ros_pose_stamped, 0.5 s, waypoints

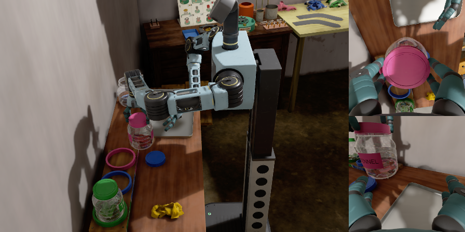R 397 -140 94, 89 43 -18, 43 -90 0, 112, tips 19 -81 121, 19 81 121, -19 81 122, -19 -81 122. L 471 3 207, 0 0 -100, -98 20 0, 82, tips 19 48 131, 19 -50 131, -19 -51 131, -19 49 132. Base. Camera 204 1458 1272, 6 -81 -59, -100 -3 -6
right_pose: {position: {x: 0.3970, y: -0.1403, z: 0.0943}, orientation: {x: -0.749, y: -0.170, z: -0.625, w: 0.144}}
right_gripper: {position: 0.1117}
right_thumb: {thumb_x: 0.0187, thumb_y: -0.0805, thumb_z: 0.1215}
right_index: {index_x: 0.0186, index_y: 0.0809, index_z: 0.1213}
right_middle: {middle_x: -0.0186, middle_y: 0.0813, middle_z: 0.1217}
right_ring: {ring_x: -0.0186, ring_y: -0.0807, ring_z: 0.1215}
left_pose: {position: {x: 0.4708, y: 0.0025, z: 0.2070}, orientation: {x: 0.633, y: -0.774, z: -0.003, w: 0.000}}
left_gripper: {position: 0.0823}
left_thumb: {thumb_x: 0.0192, thumb_y: 0.0482, thumb_z: 0.1310}
left_index: {index_x: 0.0186, index_y: -0.0503, index_z: 0.1312}
left_middle: {middle_x: -0.0186, middle_y: -0.0507, middle_z: 0.1314}
left_ring: {ring_x: -0.0186, ring_y: 0.0487, ring_z: 0.1318}
base: {forward: 0.0000, left: 0.0000, turn_left: 0.000}

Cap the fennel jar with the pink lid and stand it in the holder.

right_pose: {position: {x: 0.4364, y: -0.2686, z: 0.0958}, orientation: {x: -0.764, y: -0.057, z: -0.640, w: 0.048}}
right_thumb: {thumb_x: 0.0187, thumb_y: -0.0813, thumb_z: 0.1211}
right_index: {index_x: 0.0186, index_y: 0.0808, index_z: 0.1214}
right_middle: {middle_x: -0.0186, middle_y: 0.0812, middle_z: 0.1217}
right_ring: {ring_x: -0.0186, ring_y: -0.0811, ring_z: 0.1211}
left_pose: {position: {x: 0.4969, y: 0.0262, z: 0.2089}, orientation: {x: 0.856, y: -0.517, z: -0.003, w: -0.002}}
left_gripper: {position: 0.0675}
left_thumb: {thumb_x: 0.0182, thumb_y: 0.0130, thumb_z: 0.1261}
left_index: {index_x: 0.0216, index_y: 0.0055, index_z: 0.1172}
left_middle: {middle_x: -0.0161, middle_y: 0.0046, middle_z: 0.1184}
left_ring: {ring_x: -0.0161, ring_y: -0.0042, ring_z: 0.1187}
base: {forward: 0.0001, left: 0.0000, turn_left: 0.000}
